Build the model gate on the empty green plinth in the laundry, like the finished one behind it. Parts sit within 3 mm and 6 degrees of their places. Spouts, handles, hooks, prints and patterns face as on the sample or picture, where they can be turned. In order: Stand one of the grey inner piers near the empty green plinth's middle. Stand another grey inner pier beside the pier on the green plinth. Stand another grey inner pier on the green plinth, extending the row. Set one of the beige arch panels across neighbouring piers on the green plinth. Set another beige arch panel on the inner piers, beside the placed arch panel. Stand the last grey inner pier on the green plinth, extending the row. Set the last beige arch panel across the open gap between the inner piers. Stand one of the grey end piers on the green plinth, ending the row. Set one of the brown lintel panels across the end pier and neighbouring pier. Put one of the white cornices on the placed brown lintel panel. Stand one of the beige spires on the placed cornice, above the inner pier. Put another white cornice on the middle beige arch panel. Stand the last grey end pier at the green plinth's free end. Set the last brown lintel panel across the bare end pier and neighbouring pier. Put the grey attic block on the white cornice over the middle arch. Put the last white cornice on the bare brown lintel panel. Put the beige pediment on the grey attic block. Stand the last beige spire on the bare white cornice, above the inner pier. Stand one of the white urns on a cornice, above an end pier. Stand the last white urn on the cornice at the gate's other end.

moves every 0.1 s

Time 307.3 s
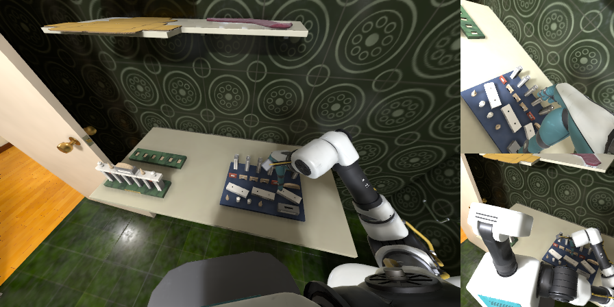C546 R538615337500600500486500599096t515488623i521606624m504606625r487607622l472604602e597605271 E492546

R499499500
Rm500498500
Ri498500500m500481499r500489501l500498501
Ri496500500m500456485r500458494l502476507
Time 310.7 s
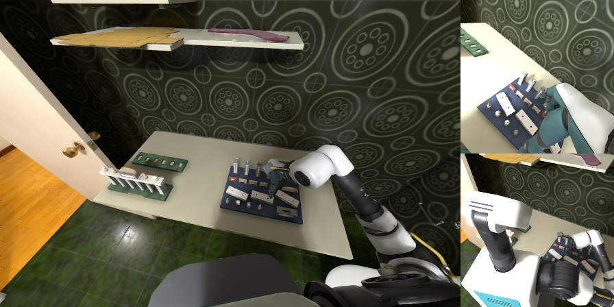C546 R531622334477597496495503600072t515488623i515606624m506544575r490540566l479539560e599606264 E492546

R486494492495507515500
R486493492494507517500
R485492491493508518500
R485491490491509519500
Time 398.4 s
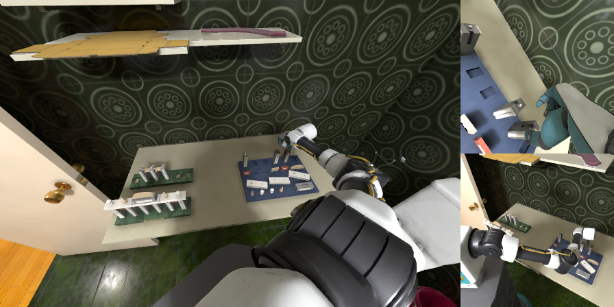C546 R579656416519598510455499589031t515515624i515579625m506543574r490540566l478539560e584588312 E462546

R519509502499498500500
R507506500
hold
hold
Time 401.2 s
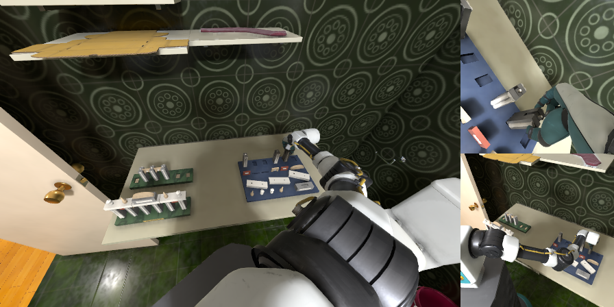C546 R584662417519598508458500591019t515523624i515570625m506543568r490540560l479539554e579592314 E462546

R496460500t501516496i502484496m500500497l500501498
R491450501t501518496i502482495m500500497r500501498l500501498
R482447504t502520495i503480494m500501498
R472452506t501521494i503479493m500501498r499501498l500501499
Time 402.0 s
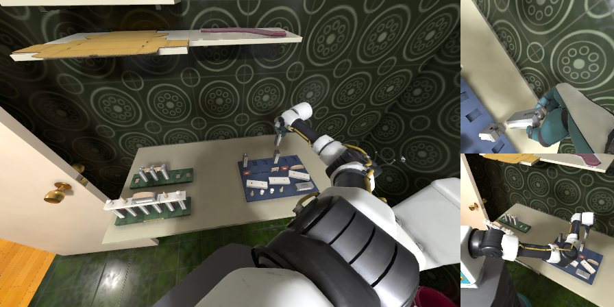C546 R564635424519598509458500591019t515523624i515569625m506545563r490542556l478541551e579587318 E462546

R442500505500499500500
R441501500
R443500495
R444501492
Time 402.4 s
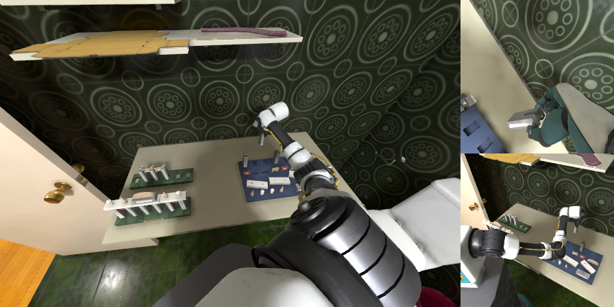C546 R540636425518598508457500590019t515523624i515569625m506545563r490543556l478541551e561600322 E462546

R445501490501499500500
R444501488
R444501486
R444501485
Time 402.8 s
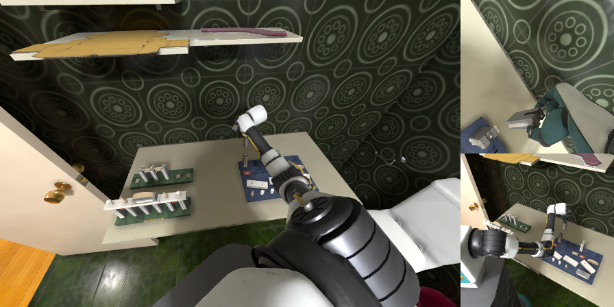C546 R517637421518598509457500590019t515523624i515569625m506545563r490543556l478541551e544609321 E462546

R445501484
R446501484500499500500
R445501483
R446501482
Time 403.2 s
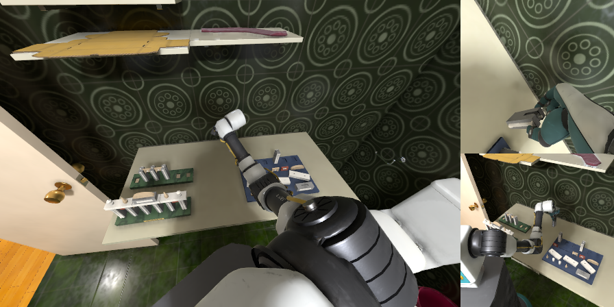C546 R497639415518598509456500590019t515523624i515569625m506545563r490543556l478541551e525614318 E462546

R446501482
R447501482
R446501481500499500500
R446501481
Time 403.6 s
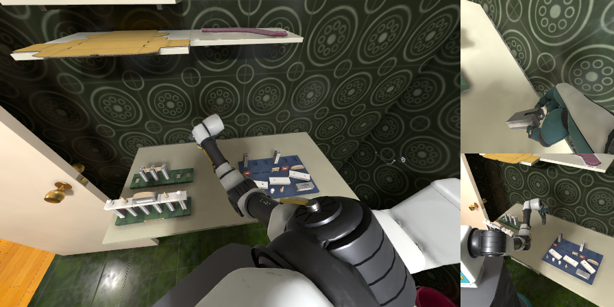C546 R472640408518598509456500590019t515523624i515569625m506545563r490543556l478541551e507614313 E462546

R446500481
R446500480
R446500478
R447501477500499500500
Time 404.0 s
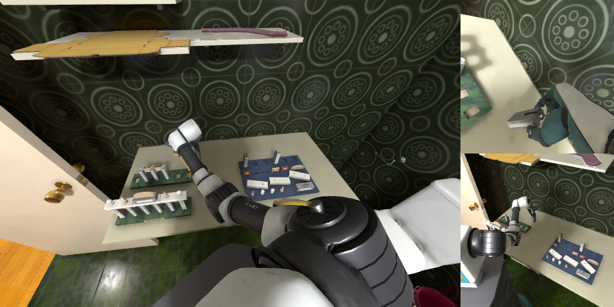C546 R449641400518598509455500589019t515523624i515569625m506545563r490543556l478541551e490610307 E462546

R449502476
R450504475
R455511476
R462518480
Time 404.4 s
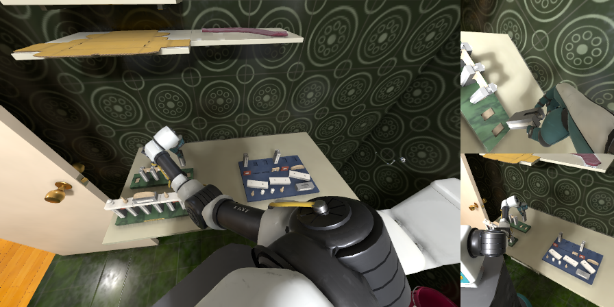C546 R429644391519598509455500589019t515523624i515569625m506545563r490543556l478541551e479605301 E462546

R473527485
R483532490
R492531494
R497524497
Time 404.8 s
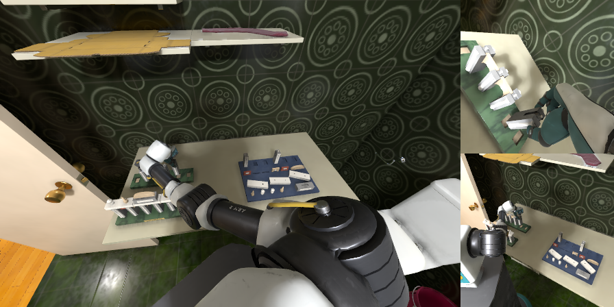C546 R421657386519598509455500589019t515523624i515569625m506545563r490543556l478541551e475602301 E462546

R499513498
Rt503521495
hold
hold
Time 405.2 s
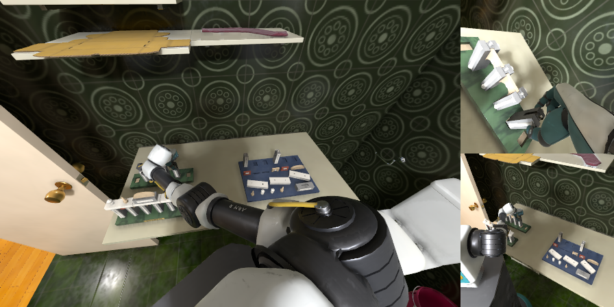C546 R420661386518598509455500589019t515523624i515569625m506545563r490543556l478541551e475601301 E462546

hold
hold
R501498499
R501498500
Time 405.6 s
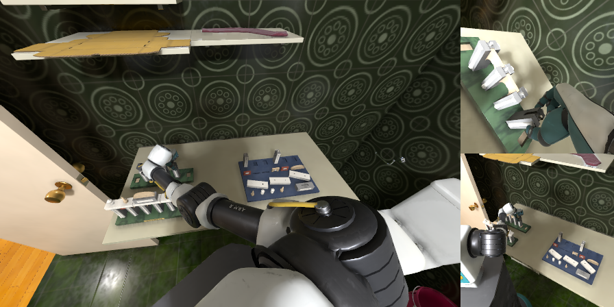C546 R420661386518598509454500589019t516523624i515569625m506545563r490543556l478541551e475601301 E462546

hold
hold
hold
R501499498500499500500
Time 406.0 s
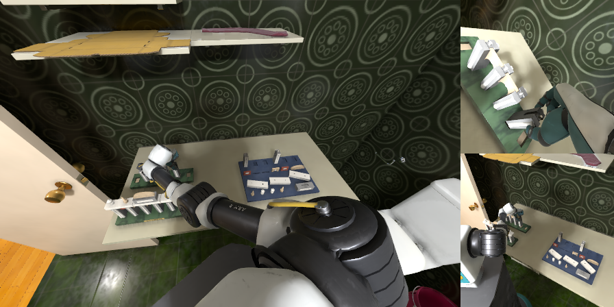C546 R421661387518598509454500589019t516523624i515569625m506545563r490543556l478541551e475601302 E462546

R501499499500498500500
R501500499500498500500
R501499499501498500500
R501501498
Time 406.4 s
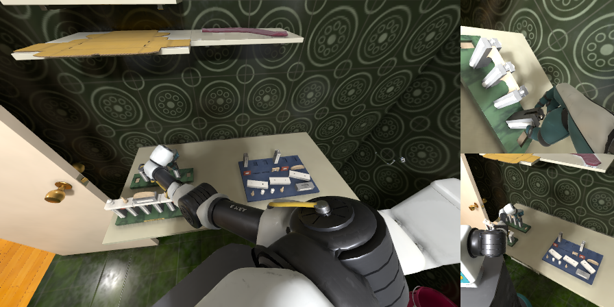C546 R421662387518598510452500588019t516523624i515569625m506545563r490543556l478541551e476602301 E462546

R500502499t501521494
R500501499
hold
hold
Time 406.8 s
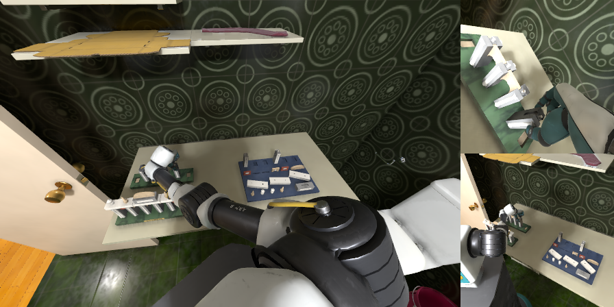C546 R421663387518598510452500588019t515523624i515569625m506545563r490543556l478541551e476602302 E462546

R500500498
R500503498t501516496i502484496
R500503499t500505499i500494499
Rt500499500i500501500
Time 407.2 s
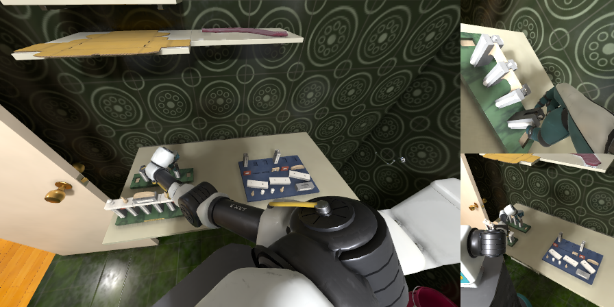C546 R421664387518598510452500588020t515522624i515570625m506545563r490543556l478541551e476602302 E462546

R500499498t500497500i500503500
R500496498t500496500i500505500
R500489498t500494500i500507500m500499505r500498504l500500503
R501482498t500496500i500505500m500499506l500499503
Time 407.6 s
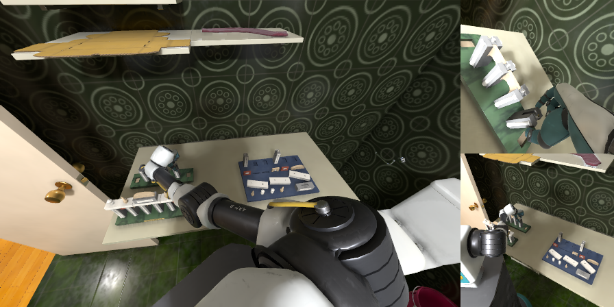C546 R421662387518598510452500588029t515517624i515577625m506544566r490542558l478541552e476602302 E462546

R504480498i500502500m500500506r500498507l501498506
R511481499499501501500m500500506r500500504l500499503
R527486501499502502500m500499505r500500502l500500503
R542490503499503503500t500507500i500494500m500499504r500499504l501499503
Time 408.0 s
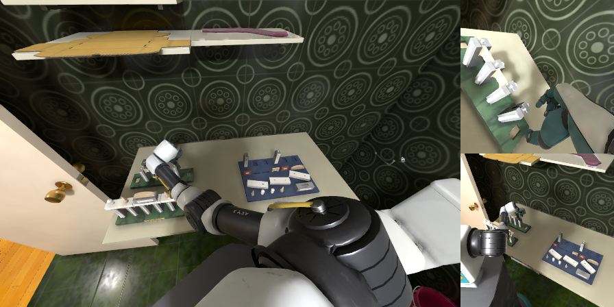C546 R429656387516598509453499589029t515516624i515577625m506543573r490541563l478540557e480607299 E462546

R552496502499503503500t500512500i500488500l501499503
R555497502499504503500t500512500i500488500
R556498502499504504500t500503499i501496499
R555498503498504504500t501510498i502490497m500501498r500501498l500501498
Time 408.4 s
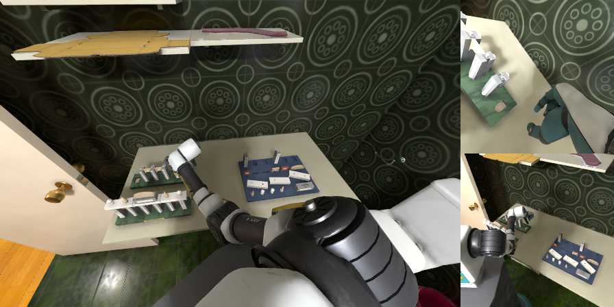C546 R448655388511599507458498591012t515527624i515566625m506543574r490540566l479539560e494619296 E462546

R556500503498504504500t500501500i500496500m500501500r500501500l500501500
R556500503499504503500t500508498i500491498m500500499r500500498l500500499
R557501503499504503500t501513496i502486496m500500497r500500497l500500497
R556501503498504504500t500501500i500501500m500500501r500500501l500500501
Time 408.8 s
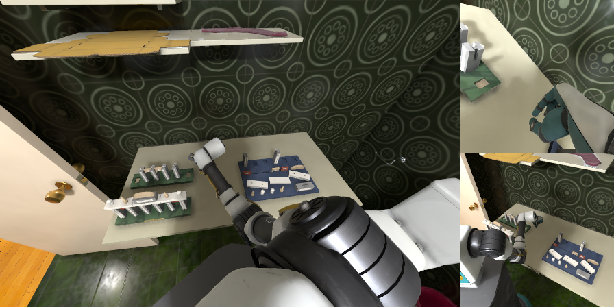C546 R475656390506600504464498593000t516539621i517552622m507544571r490540563l478539557e514626296 E462546

R556501502498504504500t499493503i498510503l500500502
R555501502499504504500t499491503i498511503r500500502l500500502
R556502503499504504500r500500501
R556502503498504504500
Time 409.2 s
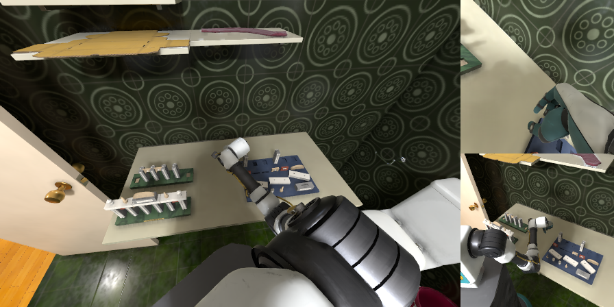C546 R498658391500600502469498595009t515530624i515563625m507544574r490540566l478539559e540626298 E462546

R556502503498504504500
R556503503499504504500
R555504502499504504500
R555505502499504504500
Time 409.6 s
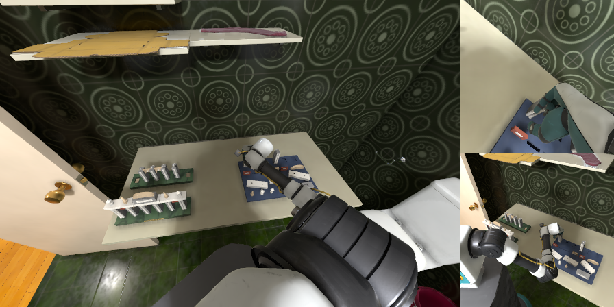C546 R521660393494600500475498597009t515530624i515564625m507544574r490540566l478539559e568615299 E462546

R555505503499504504500
R555506504499504504500
R555508503498505504500
R555510503498504503500
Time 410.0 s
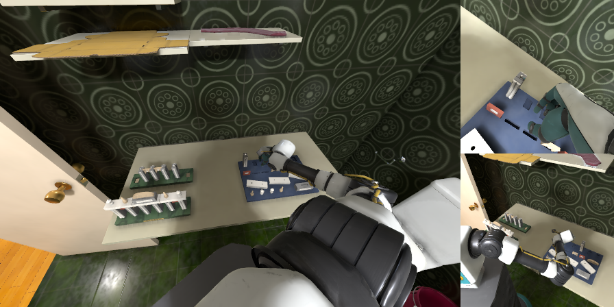C546 R544664394488599498481499598009t515530624i515564625m507544574r490540566l478539559e588595301 E462546

R553513503499504503500
R551517503499504503500
R540522502499503503500
R526524501500502502500
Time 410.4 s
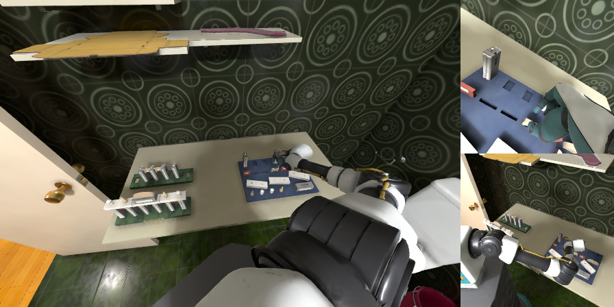C546 R562671395483599497485500599009t515530624i515564625m507544574r490540566l478539559e592588302 E462546

R511522500
R502517499
R498509499
hold
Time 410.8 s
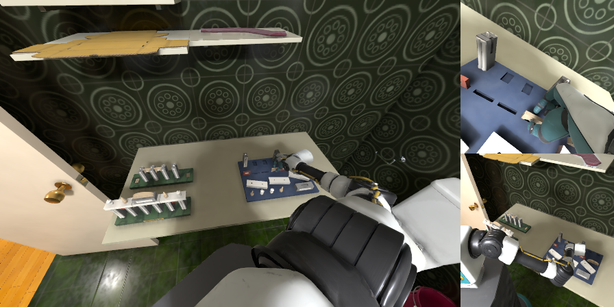C546 R565679395483598498486500599009t515530624i515564625m507544574r490540566l478539559e588596300 E462546

hold
hold
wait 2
R497498498
hold
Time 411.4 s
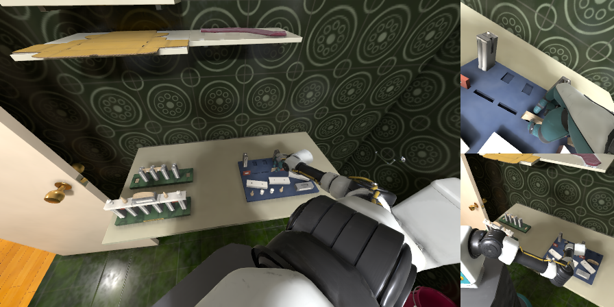C546 R565679395483598498486500599009t515530624i515564625m507544574r490540566l478539559e588596300 E462546

hold
hold
R499499499500499500500t500505500i500496500
R499500500
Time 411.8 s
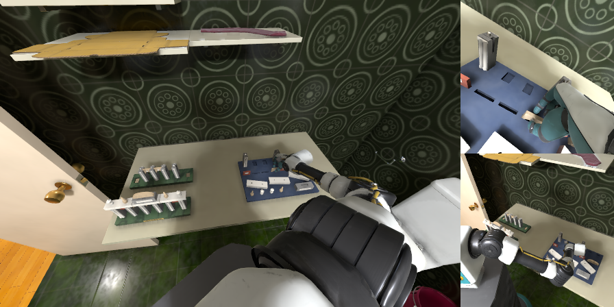C546 R565679395483598498485500599006t515532624i515562625m507544574r490540566l478539559e588596300 E462546

R499499500500499500500t500505500i501495500
Rt500505500i501495500
Rt500504500i501495500
Rt500504500i500495500
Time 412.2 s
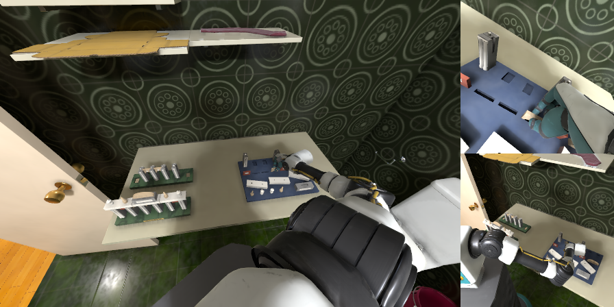C546 R565679396483598498485500599000t515537625i516557626m507544574r490540566l478539559e587596300 E462546

Rt500502499i500498499
Rt501506498i501494498m500500499r500500499l501500499
R499494498t501511496i502491496m500500497r500500497l501500497
R498489498t501511496i502490496
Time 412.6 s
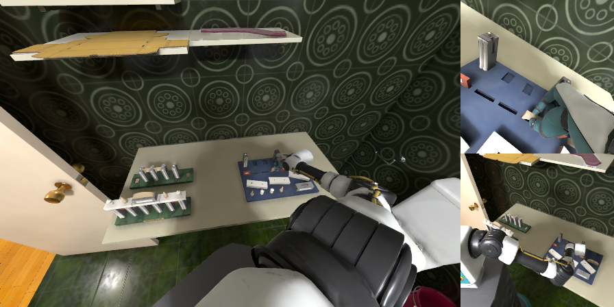C546 R565678395483598497485500599000t515538624i517556625m507544572r490540564l479539557e588596300 E462546

R493484499t501511496i502489496m500500497r500500497l501500497
R486482498m500500497r500500497
R470481497m500500497r500500497l500500498
R457481496500501500500m500500497r500500497l500500498
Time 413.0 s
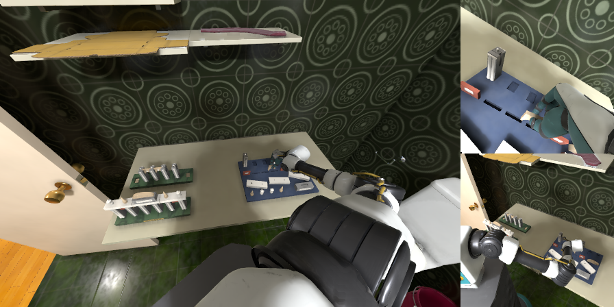C546 R559672395483598498485500599000t515538624i517556625m507544569r491540561l479539555e590592301 E462546

R448481496
R445482495500501500500m500500497r500501497l500501498
R444485495
R444486496500501500500m500500497l500501498
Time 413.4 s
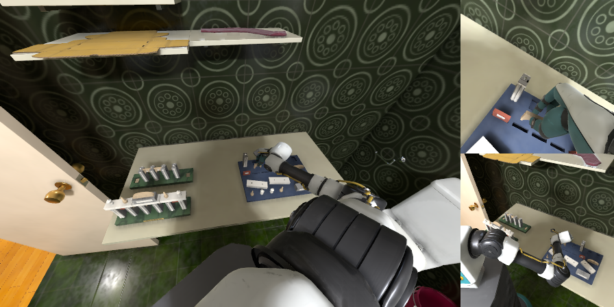C546 R534665393483598498486500599000t515538624i517556625m507544565r491541558l479540552e584601299 E462546

R444486496m500500497r499501499
R444486496501501500500
R444487496
R444487495i501489496m500501500r500501499l500501499
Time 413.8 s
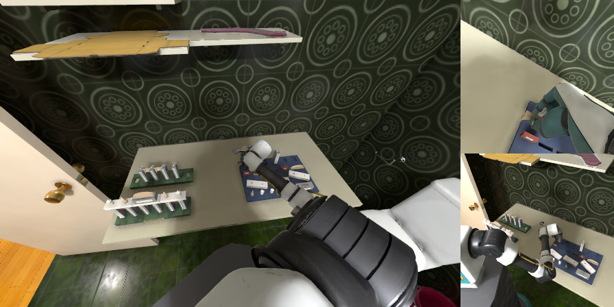C546 R511660392483598499488499599000t515538624i517556625m507544563r490542557l478541551e566617298 E462546

R444487495500501500500
R444488496
R445488496
R445488496
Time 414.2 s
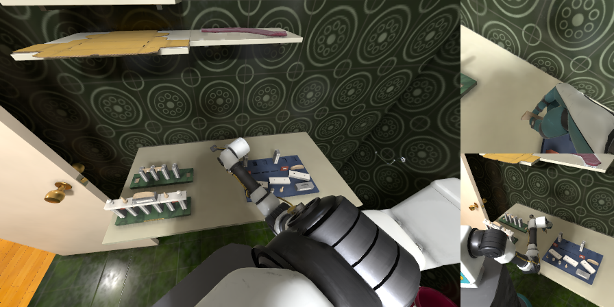C546 R489655391483598499489499599000t515538624i516556625m507545563r490542556l478542551e540626298 E462546

R445488495501501500500
R445489495
R445489495501501500500
R445489495500501500500
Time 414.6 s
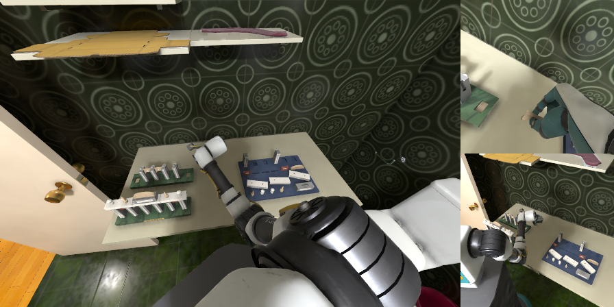C546 R466651389483598500490498599000t515538624i516556625m507545563r490542556l478542551e515626296 E462546

R444489495500501500500
R445490495501501500500
R445490495
R445491495501501500500
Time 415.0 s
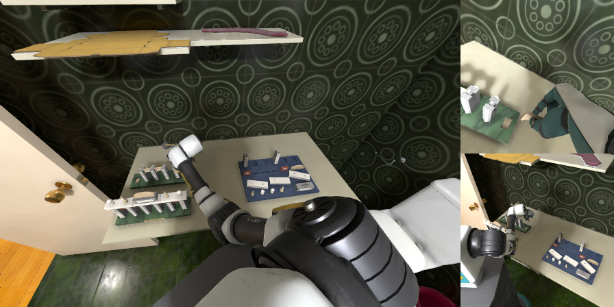C546 R443648388483599501491498600000t515538624i516556625m507545563r490542556l478542551e495620295 E462546

R444492495
R445495494500501501500
R447498495500501501500
R452502495
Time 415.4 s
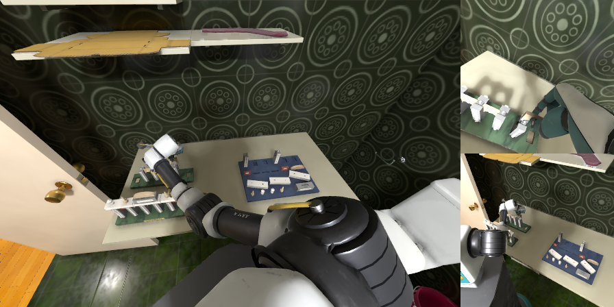C546 R420647386483598501493498600000t515538624i516556625m507545563r490542556l478542551e480609297 E462546

R468506496501501500500
R485509497
R495507498
hold
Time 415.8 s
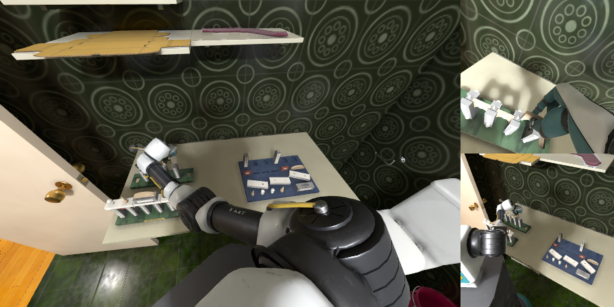C546 R414650386483598502493497600000t515538624i516556625m507545563r490542556l478542551e475603299 E462546

hold
hold
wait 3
R502499499
hold
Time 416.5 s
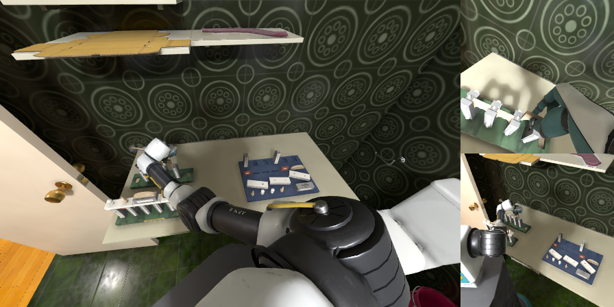C546 R414650386483598502493497600000t515538624i516556625m507545563r490542556l478542551e476603299 E462546

R501498498
hold
R499498498
R499501499
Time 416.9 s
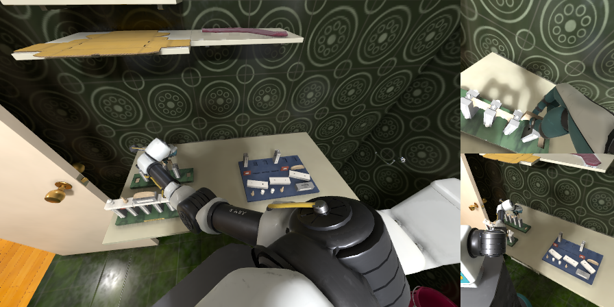C546 R414650386483598502493497600000t515538624i516556625m507545563r490542556l478542551e476604299 E462546

R499506499t503510497r500501500
R500508499
R500506498
R500503498
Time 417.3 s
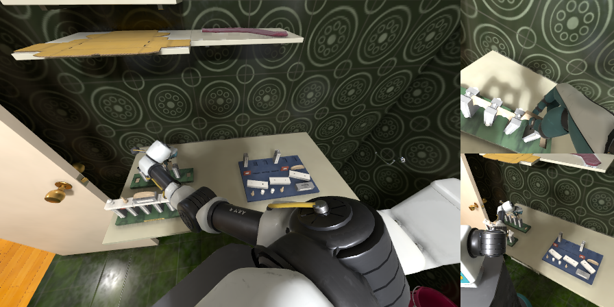C546 R414654386483598502493497600000t516538624i516556625m507545563r490543556l478542550e476604299 E462546

hold
hold
hold
R500502499
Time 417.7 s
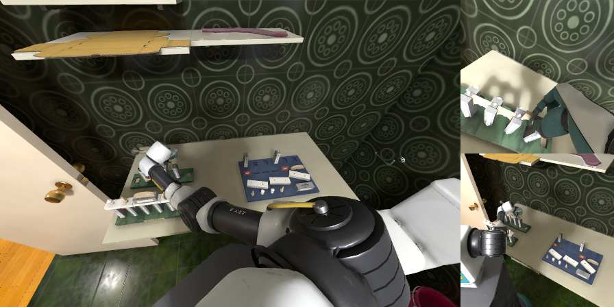C546 R414654386483598502493497600000t516538624i516556625m507545563r490543556l478542550e476604299 E462546

R500506499
R500509499
R500510499
R500510498
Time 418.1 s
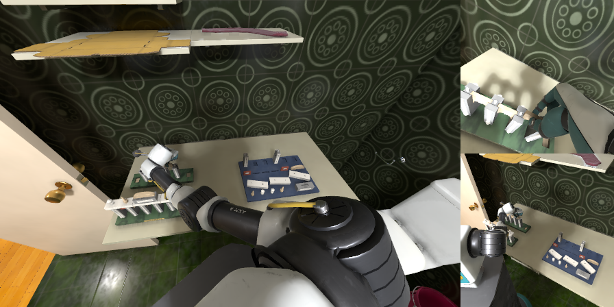C546 R414658386483598501493497600000t516538624i516556625m507545563r490543556l478542550e476603300 E462546

R500509498
R500508499
R500507499t501510497
R500503499
